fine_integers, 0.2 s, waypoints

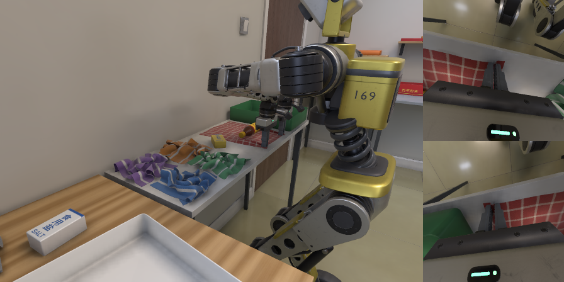R 295 -337 13, 0 0 -100, -4 100 0, 7. L 290 -151 13, 0 0 -100, -3 100 0, 4. Base. Camera -150 805 413, 57 -74 -35, -79 -61 1
29513,-33690,1319,-587,31395,-36,748,29029,-15061,1323,-547,31376,4,414,0,0,0

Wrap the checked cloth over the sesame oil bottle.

29437,-33405,1121,-595,31372,90,575,29066,-15342,1023,-559,31386,10,412,-27,2,0
